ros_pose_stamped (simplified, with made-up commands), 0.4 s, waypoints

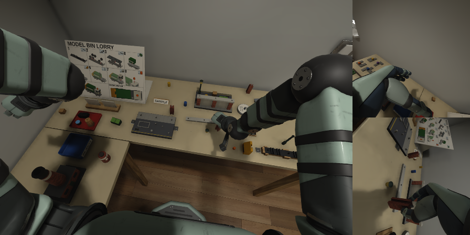R 535 -143 933, 35 -31 -88, 67 74 1, 7, tips 13 26 104, 13 53 105, 5 37 57, -9 34 50. L 362 452 1242, 66 55 -51, 72 -65 24, 81, tips 13 10 103, 18 -89 104, 3 -89 105, -11 -90 102. Base. Head 8 56. Camera 126 10 1567, 55 7 -83, 13 -99 0
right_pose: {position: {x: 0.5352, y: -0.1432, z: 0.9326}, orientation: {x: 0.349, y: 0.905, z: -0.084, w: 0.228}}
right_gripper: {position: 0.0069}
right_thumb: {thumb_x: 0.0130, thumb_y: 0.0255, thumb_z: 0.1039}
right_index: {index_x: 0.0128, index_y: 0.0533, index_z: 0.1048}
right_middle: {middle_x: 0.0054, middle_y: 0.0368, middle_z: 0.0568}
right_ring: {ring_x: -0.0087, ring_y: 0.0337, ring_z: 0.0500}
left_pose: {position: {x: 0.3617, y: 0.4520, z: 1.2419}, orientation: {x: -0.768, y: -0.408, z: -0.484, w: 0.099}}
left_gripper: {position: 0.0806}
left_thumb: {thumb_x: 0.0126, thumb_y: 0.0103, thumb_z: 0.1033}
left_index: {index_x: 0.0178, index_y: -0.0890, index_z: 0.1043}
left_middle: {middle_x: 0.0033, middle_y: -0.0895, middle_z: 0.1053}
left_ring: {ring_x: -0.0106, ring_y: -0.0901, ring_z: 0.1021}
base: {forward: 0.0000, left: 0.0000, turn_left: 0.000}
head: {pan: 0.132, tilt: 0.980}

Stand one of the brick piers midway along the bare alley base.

right_pose: {position: {x: 0.5184, y: -0.1303, z: 0.9926}, orientation: {x: 0.226, y: 0.945, z: -0.058, w: 0.230}}
right_gripper: {position: 0.0000}
right_thumb: {thumb_x: 0.0136, thumb_y: 0.0346, thumb_z: 0.1016}
right_index: {index_x: 0.0148, index_y: 0.0445, index_z: 0.1024}
right_middle: {middle_x: 0.0055, middle_y: 0.0379, middle_z: 0.0530}
right_ring: {ring_x: -0.0087, ring_y: 0.0350, ring_z: 0.0478}
left_pose: {position: {x: 0.3612, y: 0.4514, z: 1.2422}, orientation: {x: -0.767, y: -0.408, z: -0.485, w: 0.098}}
